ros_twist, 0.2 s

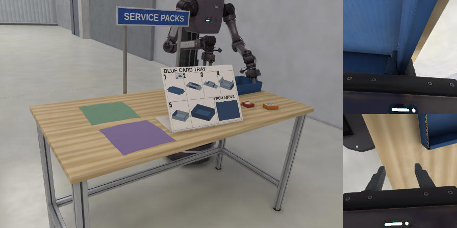R 359 -203 117, 1 0 -100, 99 -17 0, 60. L 587 93 28, 53 0 -85, -1 100 -1, 10. Base. Camera 1780 -1539 533, -75 55 -37, 57 82 7

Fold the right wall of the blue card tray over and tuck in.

right_twist: {linear: {x: 0.000, y: 0.000, z: 0.000}, angular: {x: 0.00, y: 0.00, z: 0.00}}
right_gripper: {position: 0.060}
left_twist: {linear: {x: 0.001, y: 0.000, z: 0.009}, angular: {x: 0.00, y: 0.00, z: 0.00}}
left_gripper: {position: 0.007}
cmd_vel: {linear: {x: 0.000, y: 0.000}, angular: {z: 0.00}}
